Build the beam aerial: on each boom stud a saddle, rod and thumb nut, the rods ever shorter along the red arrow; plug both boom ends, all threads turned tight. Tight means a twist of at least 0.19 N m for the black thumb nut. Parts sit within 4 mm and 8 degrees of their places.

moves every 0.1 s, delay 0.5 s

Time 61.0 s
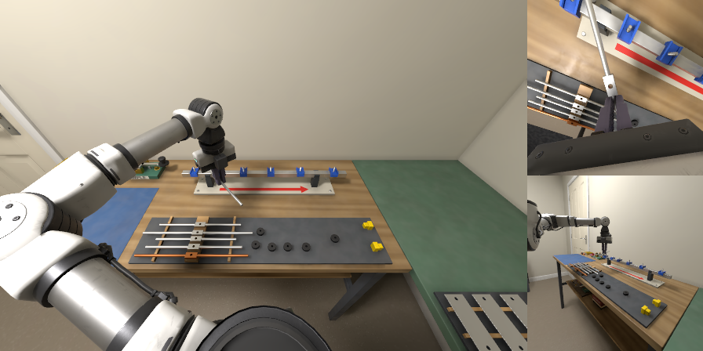C542 R468613368500600499587500550006e423561289 E500542

R505506509501508500500
R502503503
hold
hold
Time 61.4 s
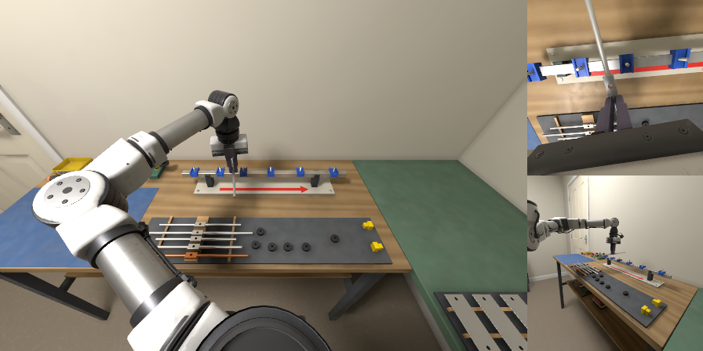C542 R476614380500600499600500509006e430564300 E500542

hold
hold
hold
R505502501500499500500
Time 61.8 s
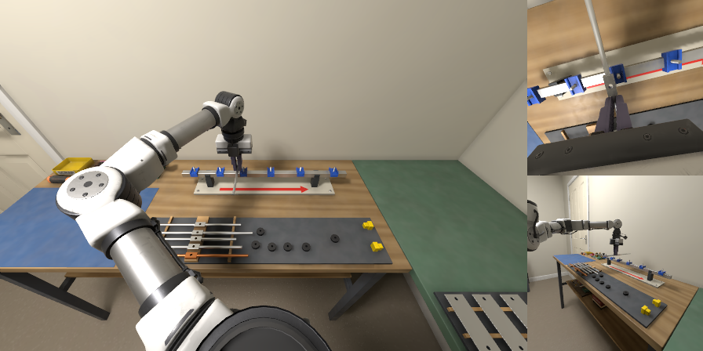C542 R478616384500600500600500498006e433565305 E500542

R510505503
R511506503500499500500
R507506502500499500500
R503506501
R501508501
R500509500
R500511500
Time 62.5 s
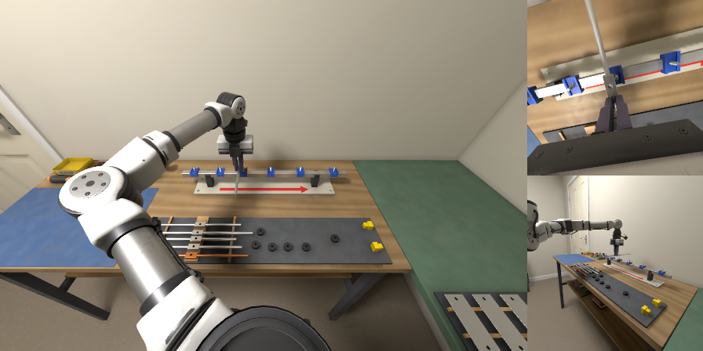C542 R479617384500600500600500499006e434566306 E500542

R500510500
R500509500
R500507500
R500505500
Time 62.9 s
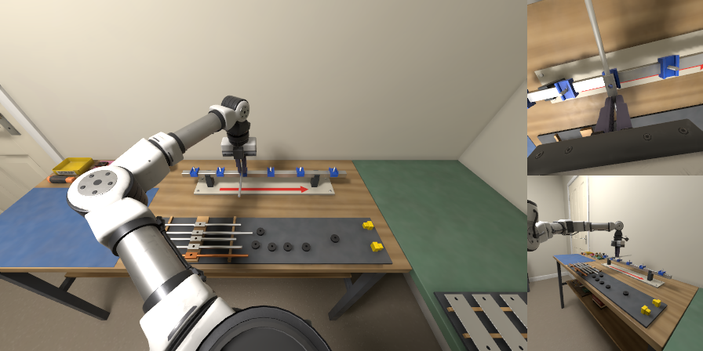C542 R481620385500600500600500500006e434567307 E500542

hold
hold
R500501500500500500515
hold
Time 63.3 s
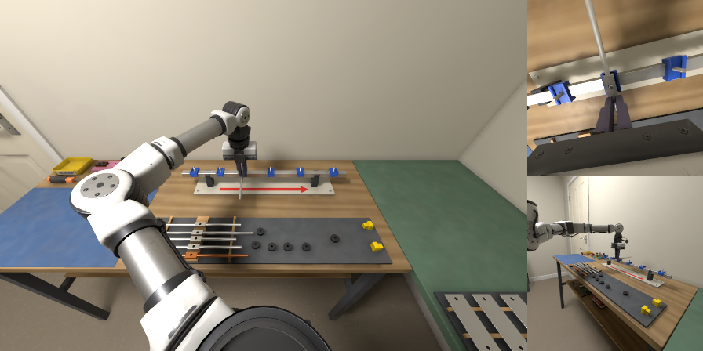C542 R481624385500600500600500500006e434569307 E500542

hold
hold
hold
hold
R500493500
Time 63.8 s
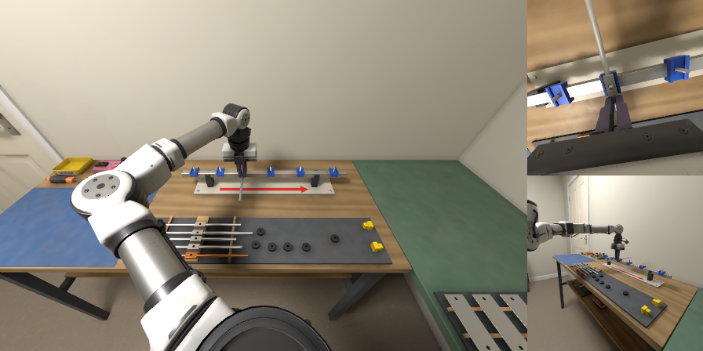C542 R481625385500600500600500500006e434569307 E500542

R500482500e501495500
R491475491500507500495
R477475475500520500500
R463482461500532500500
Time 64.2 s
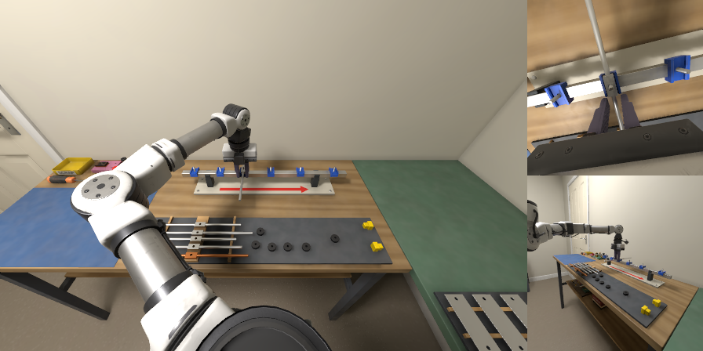C542 R481625385500600500600500500021e434569307 E500542

R456490454500539500500
R453499451500544500500
R453504450500548500500
R454509451500549501500
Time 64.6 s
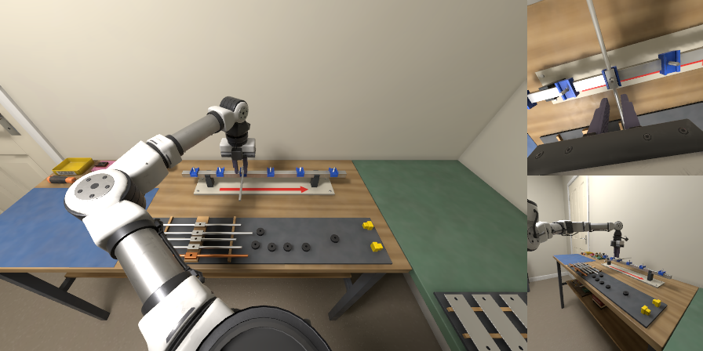C542 R479618382500600500600500493021e433568306 E500542

R455515452499548501500
R460525458499545501500
R467535466499542500500
R479537478500534500500
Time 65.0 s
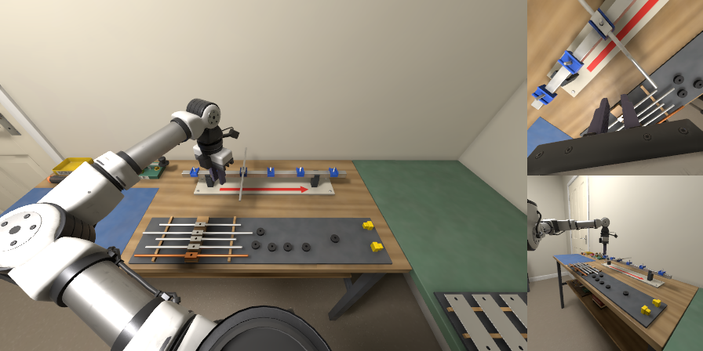C542 R459615362501600501575500434016e418570281 E500542

R490531490500524500500
R497520497500513500500
hold
R500502500500501500500
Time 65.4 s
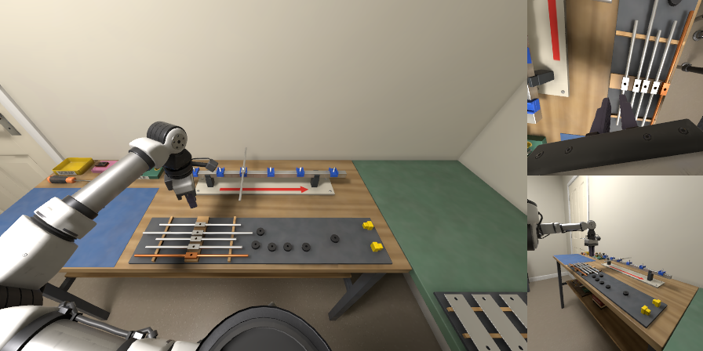C542 R445622346500600500529500404016e412576265 E500542

hold
hold
hold
hold
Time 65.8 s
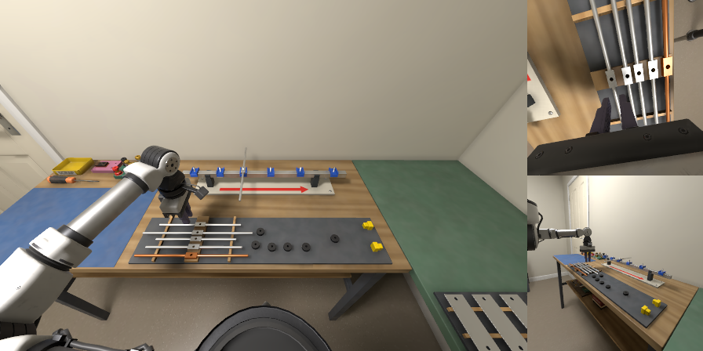C542 R440633342501600500499500400016e411584256 E500542

hold
R501506500
R502511500
R501516500
R500517500
R500515500
R500510500500500500484
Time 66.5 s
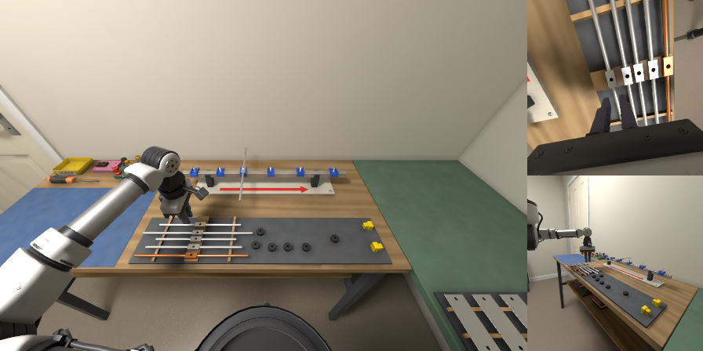C542 R441634342500600500499500400016e411584257 E500542

hold
hold
R500500500
hold
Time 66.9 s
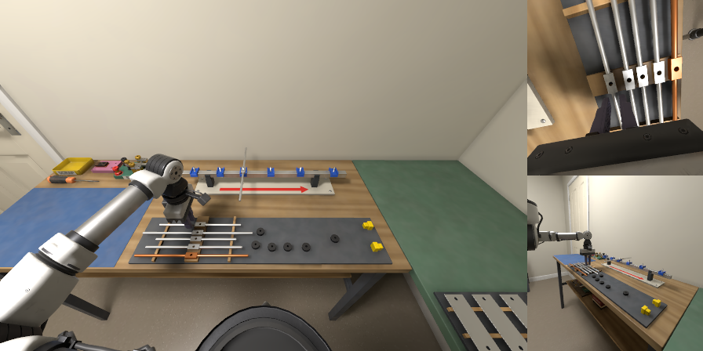C542 R441640342500600500499500400016e411587256 E500542

hold
hold
hold
R500489500
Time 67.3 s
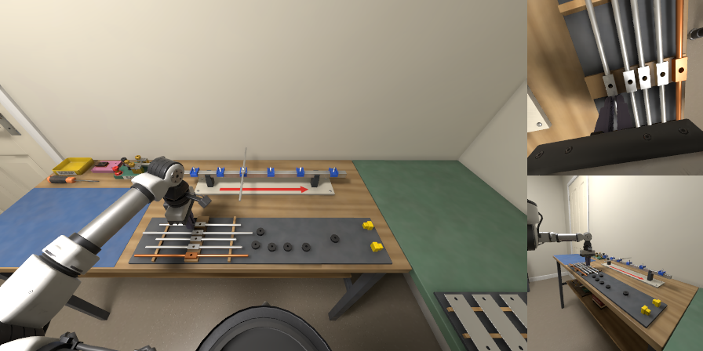C542 R441641342500600500499500400006e411588256 E500542

R501476500500499500500
R502459501500496500500e500482505
R505449502500491500500
R518448508500486500500e504457514
R533456515499481500500e508452525
R547471522499478500500
R554486525500476500500
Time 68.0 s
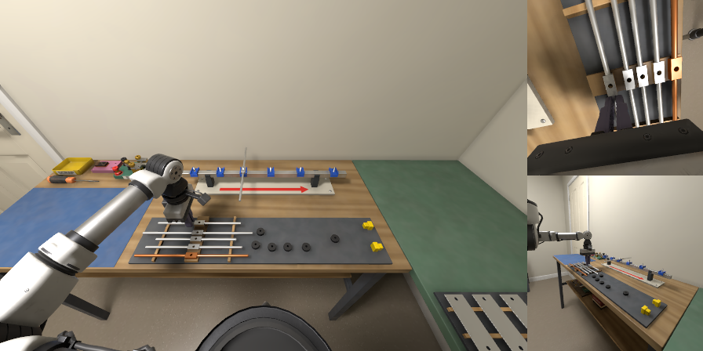C542 R441635342500600500500500400006e411584257 E500542

R557496526500475500500
R558499527500473499500
R558500527500471499500
R558500527500470500500
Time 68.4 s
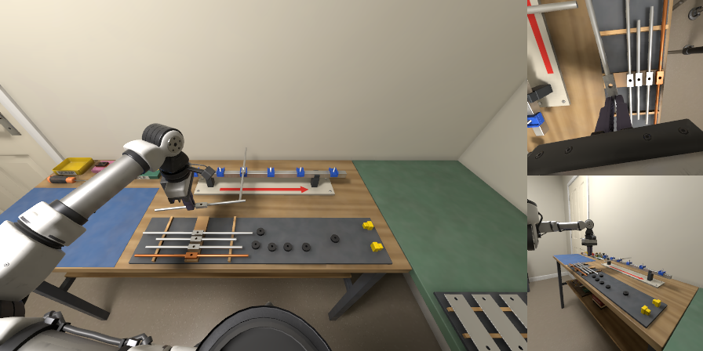C542 R448617345500600500518500402006e412571262 E500542

R558500526500470500500e530491547
R558500526501471500500e532499547
R558500526501471500500e535501545
R558500527500472500500
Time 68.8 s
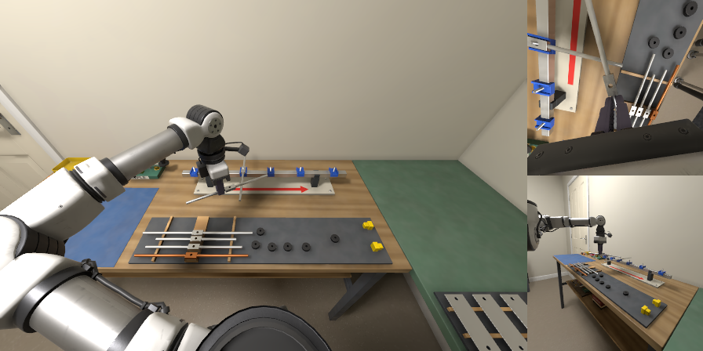C542 R470614355500600499550500414006e419563281 E500542

R558499527500474499500
R557499526500476499500
R553500524501477500500
R547502522501479500500
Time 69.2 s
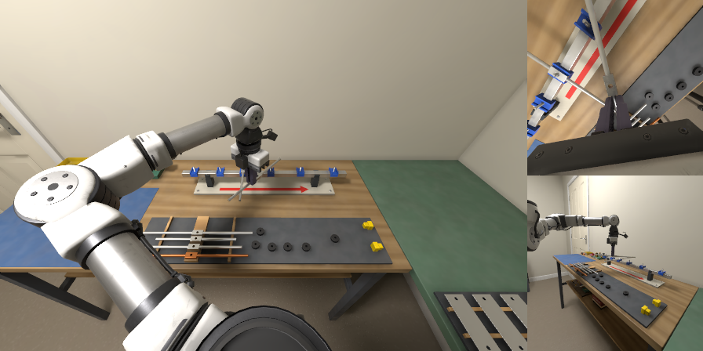C542 R497614367500600500584500445006e435560305 E500542

R534505516501484500500
R520508509500490499500
R508506504
R502502501500499500500
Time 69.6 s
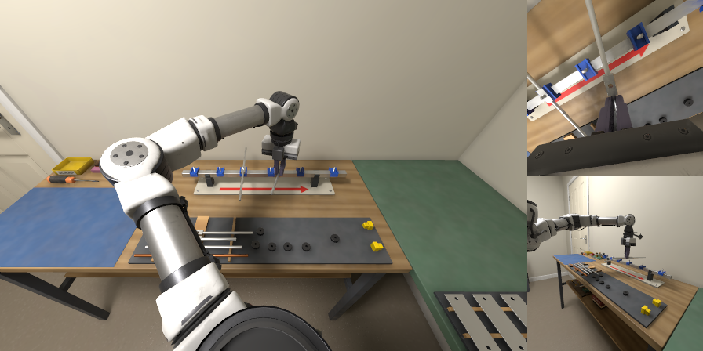C542 R517613377500600499597500474006e449558317 E500542

hold
hold
hold
hold
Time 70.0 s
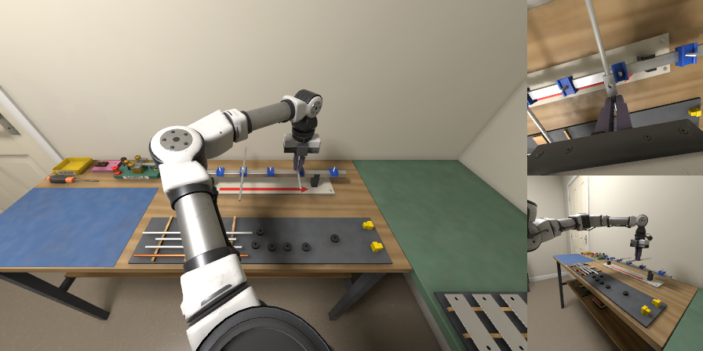C542 R532615383500600500600500497006e462558325 E500542

R500500500
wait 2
R505502502500499500500
R510504503
R511506503500499500500
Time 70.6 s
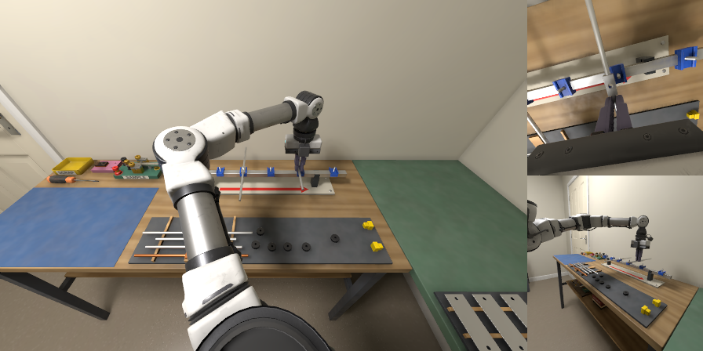C542 R533616383500600500600500498006e463558326 E500542

R508506501500499500500
R503507501
R501508500
R500510500
R500510500
R500510500
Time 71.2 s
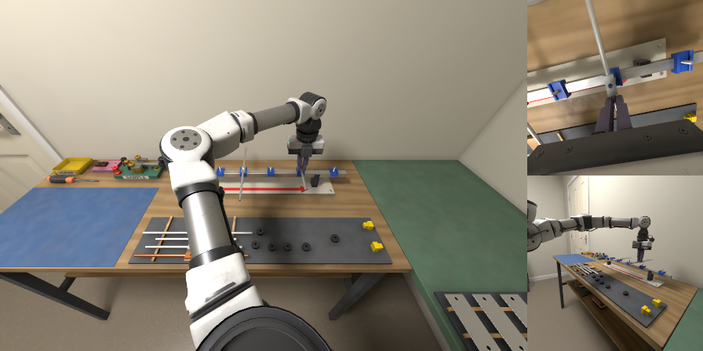C542 R536618384500600500600500500006e466559328 E500542

R500509500
R500507500
R500505500
hold
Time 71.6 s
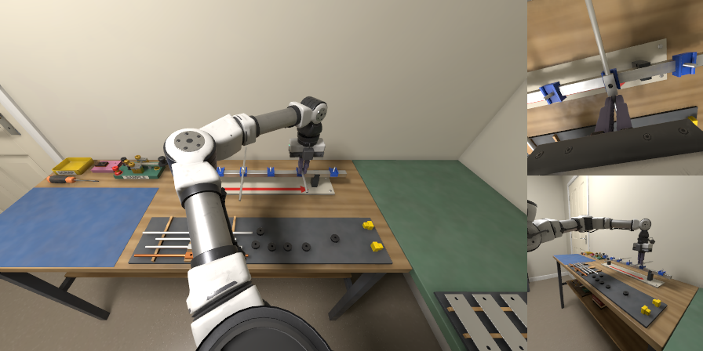C542 R536621384500600500600500500006e466560328 E500542

hold
R500502500499500500515
hold
hold
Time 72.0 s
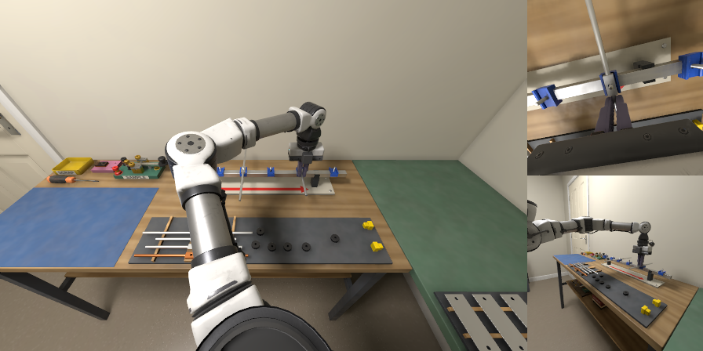C542 R536624384500600500600500500006e465562328 E500542

hold
hold
hold
R500494500
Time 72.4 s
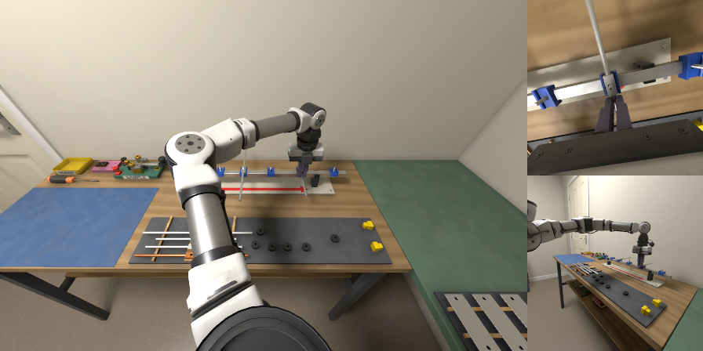C542 R536624385500600500600500500006e465562328 E500542

R500483500
R490474493501504500495
R472474481501511500500
R454482471500517500500
R446491466499520500500
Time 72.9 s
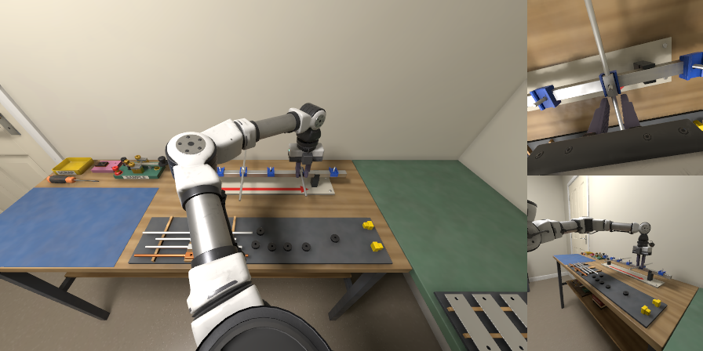C542 R536625384500600500600500500021e466562328 E500542

R444497464500522500500
R443500462500524500500
R442501462500525500500
R442501462499526500500
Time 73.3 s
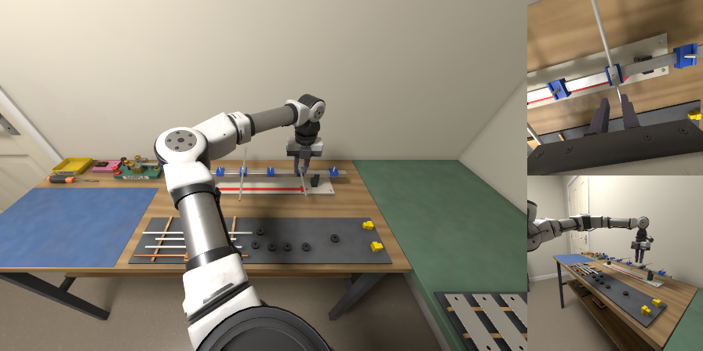C542 R529616380500600501600500491016e456557322 E500542

R443501463499528500500
R443501463499529501500
R442501463500529501500
R442500462500529500500
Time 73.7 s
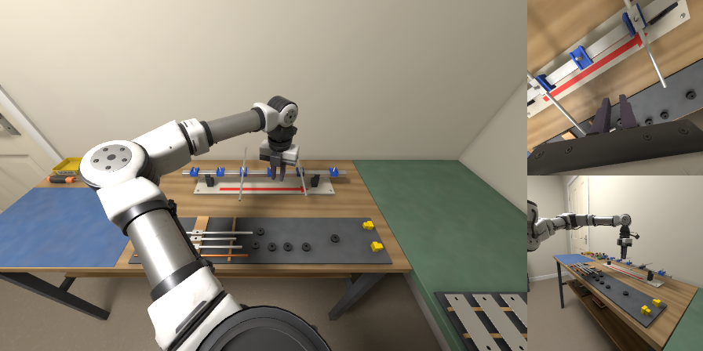C542 R507614365500600501592500460016e435558304 E500542

R443501462499528500500
R443503463499527500500
R444508464500525501500
R445515464500524500500e493512437
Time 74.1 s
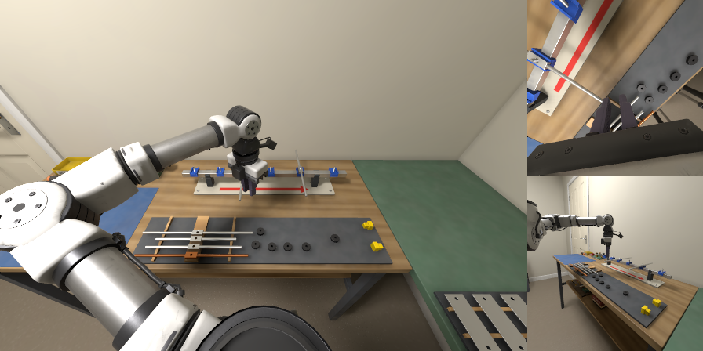C542 R487614352500600500574500432016e423561288 E500542

R451524468500523501500e498509444
R461534474499521501500e500515457
R475537484499518500500
R487532492500513500500
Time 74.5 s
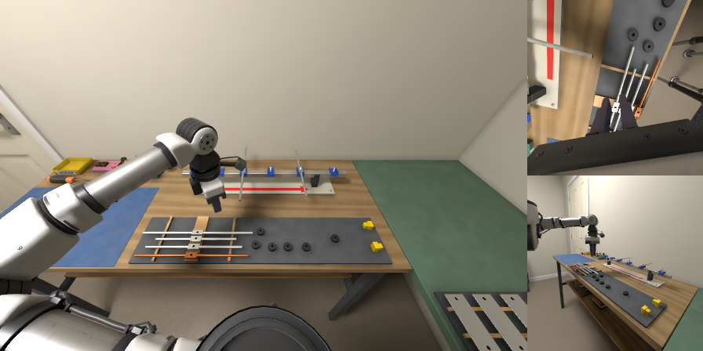C542 R461615336501600500538500407016e411571257 E500542

R496520498500507500500
R500509500
hold
hold
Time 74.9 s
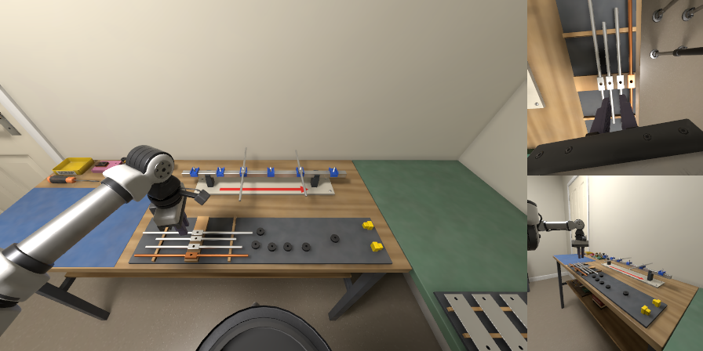C542 R444624325500600500511500401016e411574241 E500542

hold
hold
hold
hold
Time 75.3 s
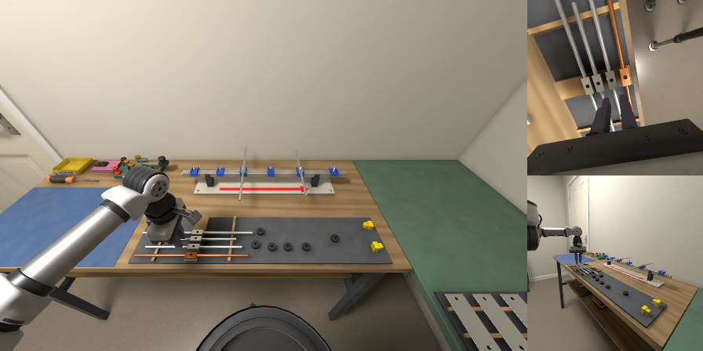C542 R441633323501600500499500400016e411580237 E500542

R499505499
R499511498
R500516498
R500517500
R500513501
R500509500500500500484
R500504500
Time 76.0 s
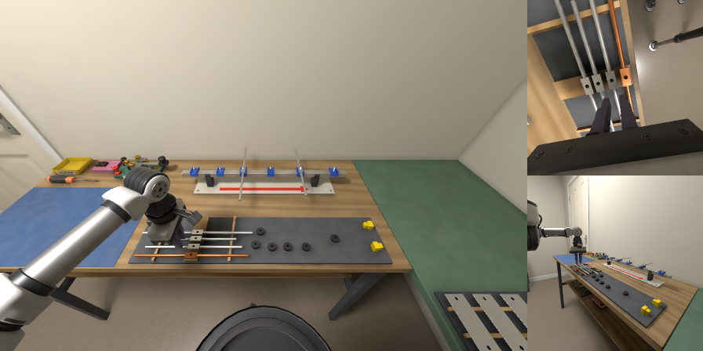C542 R441634322500600500499500400016e411580237 E500542

hold
hold
hold
hold
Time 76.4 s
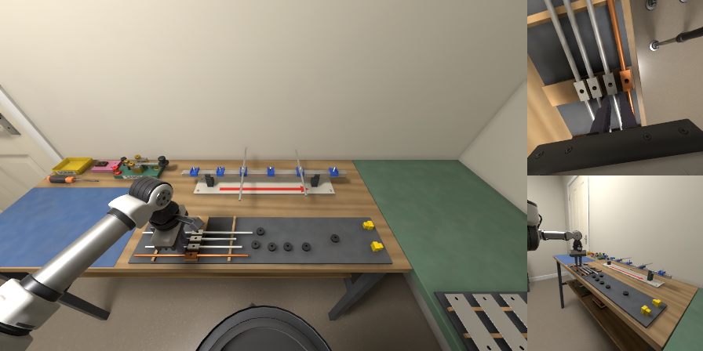C542 R441640322500600500499500400016e411583237 E500542

hold
hold
R500489500
R500477500500499500500
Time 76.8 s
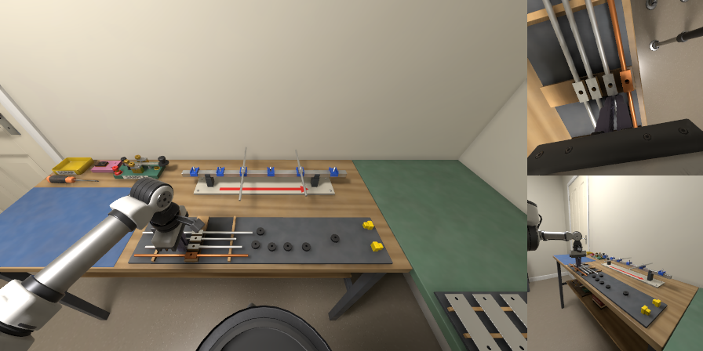C542 R441641322500600500499500400006e411583237 E500542

R501459501500496500500
R504449504500491500500
R515448514500484500500
R527457525500479500500
R537472536500475500500
R543486542500472500500
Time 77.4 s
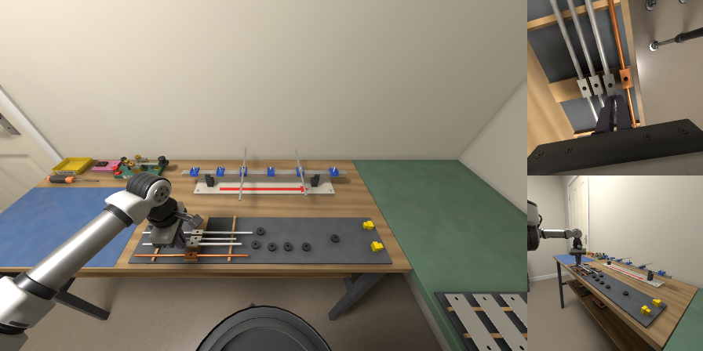C542 R441632322500600500501500400006e411579237 E500542

R546496544500470500500
R546499545500469500500
R546500545500467499500e518488559
R546500545501466499500e522491558
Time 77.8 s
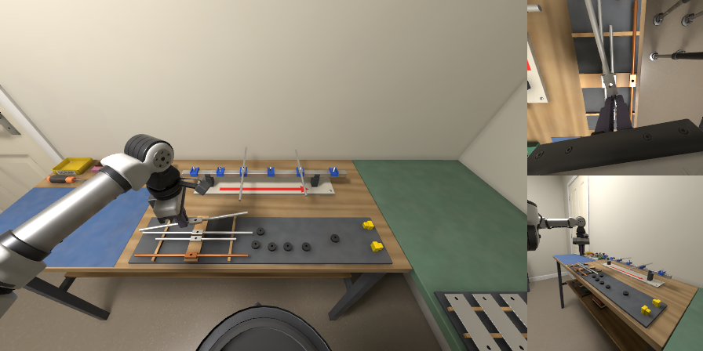C542 R450614331500600500528500404006e412566250 E500542

R545500545501467500500
R545500545501468500500
R546500545500470500500
R545501544500471500500
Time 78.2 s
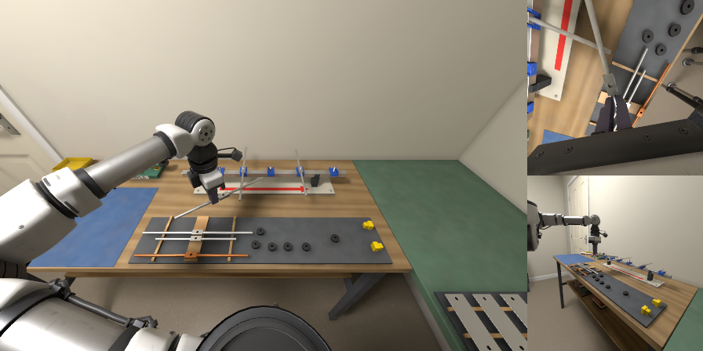C542 R466613347499600499561500421006e416560269 E500542

R542501542501473500500
R537502537501476500500
R526505526501482500500
R515509515500488500500
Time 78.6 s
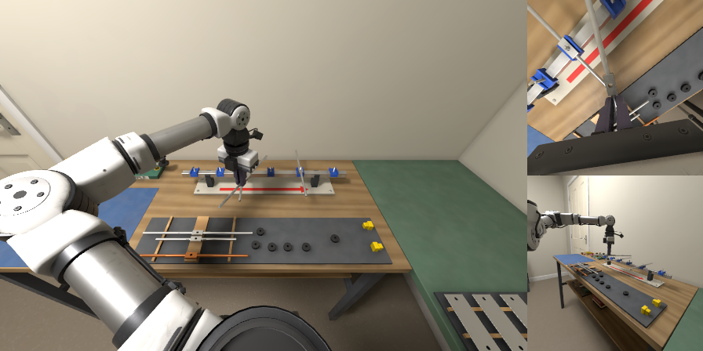C542 R485614365500600500590500457006e426556292 E500542

R505507507
R501503503500498499500
hold
hold
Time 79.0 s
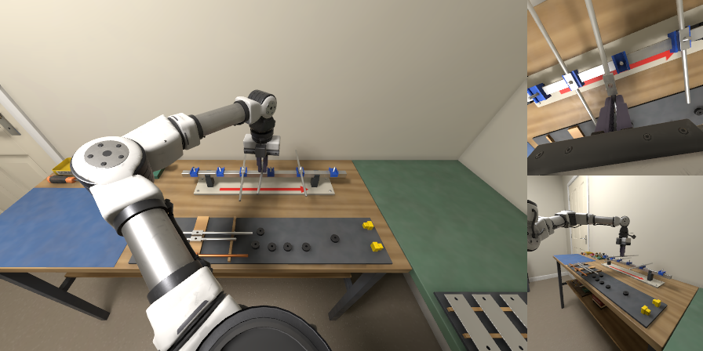C542 R501614381500600499600500491006e442554310 E500542

hold
hold
hold
R505502500500499500500
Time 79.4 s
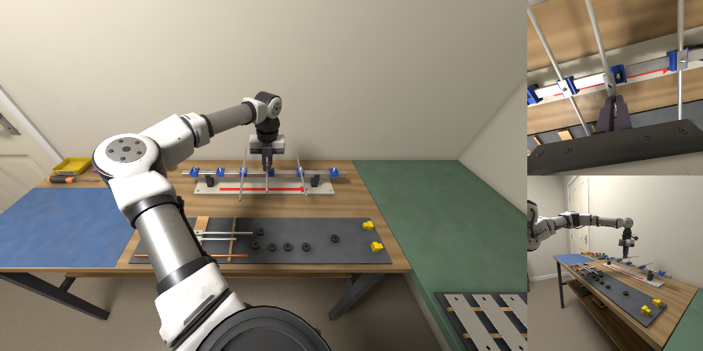C542 R504616384500600499600500498006e446555314 E500542

R510504501
R510505502
R507505502501499500500
R503507501
R501508500
R500510500
R500511499
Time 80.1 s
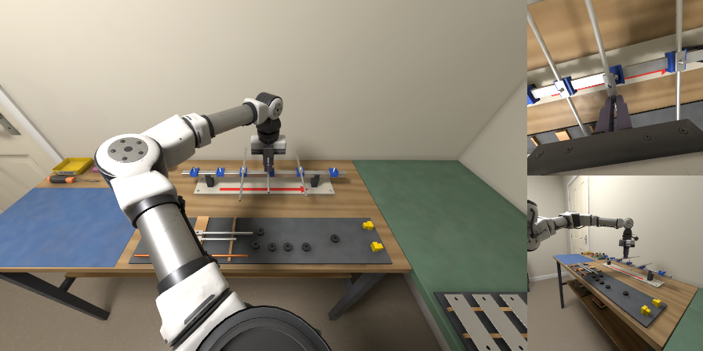C542 R506617384500600499600500499006e447556315 E500542

R500510499
R500509499
R500507499
R500505499
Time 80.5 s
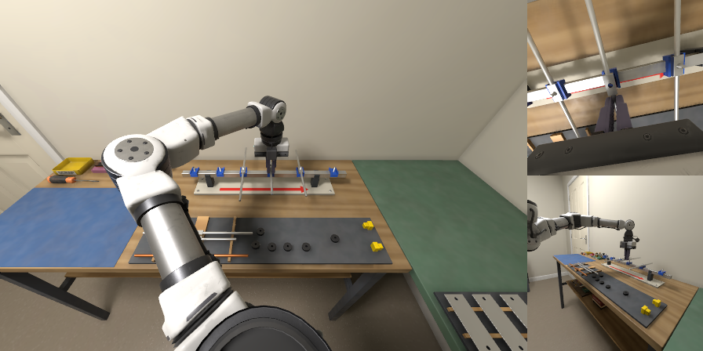C542 R508620384500600501600500500006e447557316 E500542

hold
hold
R500502499499500500515
hold
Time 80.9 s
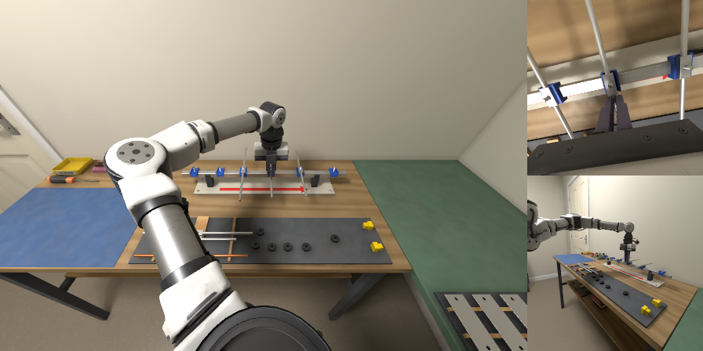C542 R508624384500600501600500500006e447558316 E500542

hold
hold
R500500500
hold
R500494500
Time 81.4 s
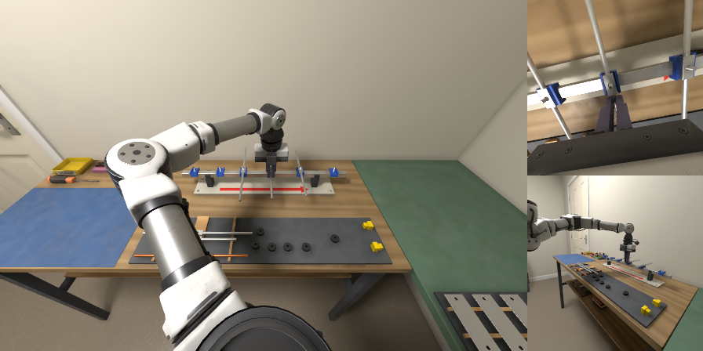C542 R508625384500600501600500500006e447559316 E500542

R500483500
R492475492500504500495
R478474478500512500500
R465481465500519500500
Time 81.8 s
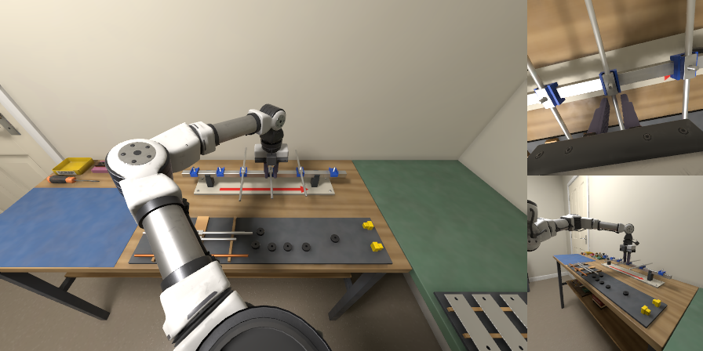C542 R508625384500600500600500500021e447559316 E500542

R457490457500523500500
R455497453500525501500
R454500452499527501500
R454501453499529500500
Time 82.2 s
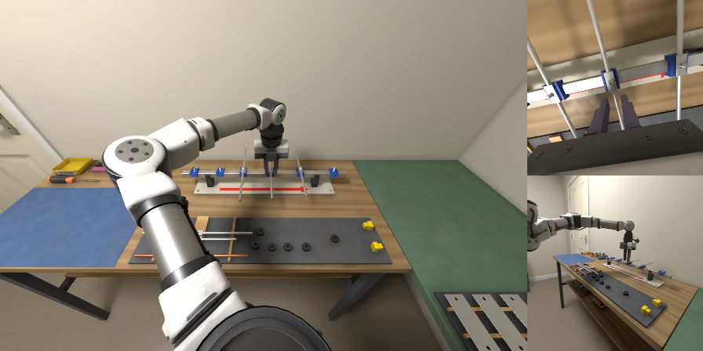C542 R507620383500600500600500498021e446556315 E500542

R454501453499531500500
R454501453500532500500
R454501453500532500500
R453502453499532500500
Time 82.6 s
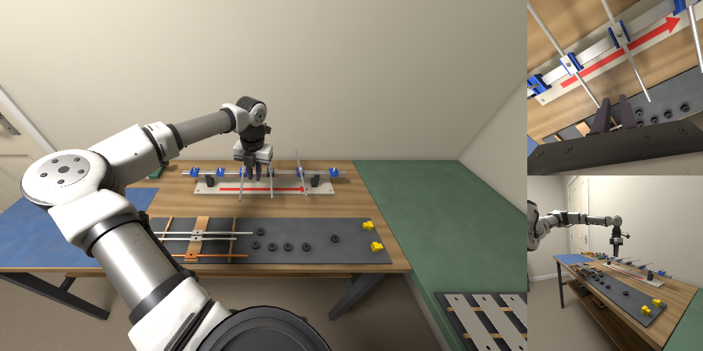C542 R489614365500600501594500465016e428554293 E500542

R454504453499531500500
R455509453500530501500
R456516454500528501500
R461525461499526500500
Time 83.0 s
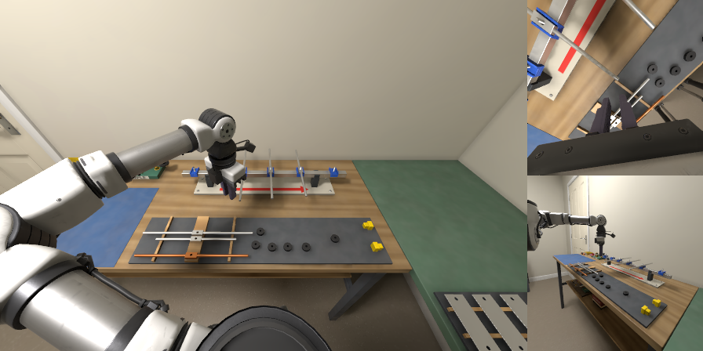C542 R473614348500600501574500433016e418558275 E500542

R470535470499524500500
R481537481499520500500
R491530491500514501500
R497519497500508501500
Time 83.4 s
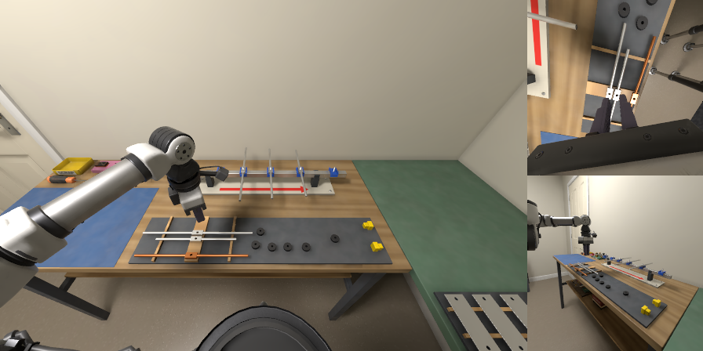C542 R454616329500600501539500408016e412566249 E500542

R500509500500504500500
hold
hold
hold
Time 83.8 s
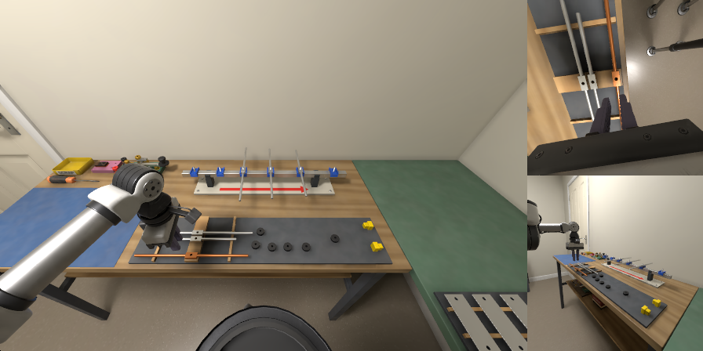C542 R442628317501600500506500400016e412578231 E500542

hold
hold
hold
R499505500
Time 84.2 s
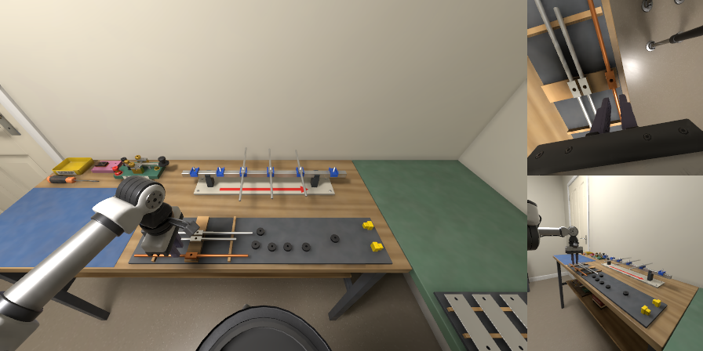C542 R441633316500600500499500400016e412581230 E500542

R499511500
R499516500
R500517499
R500514500
R500509500500500500484
R500504500
hold
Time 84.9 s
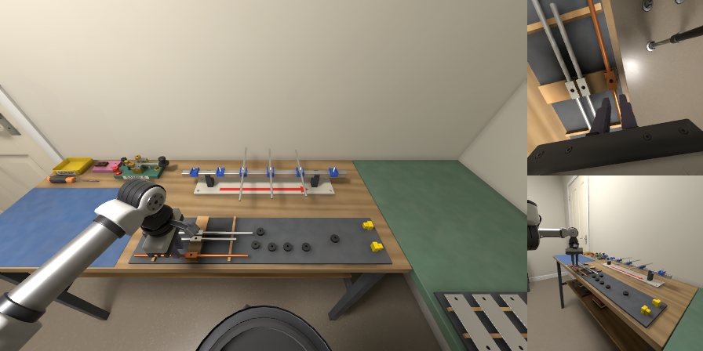C542 R441636316500600500499500400016e412582230 E500542

hold
hold
hold
hold
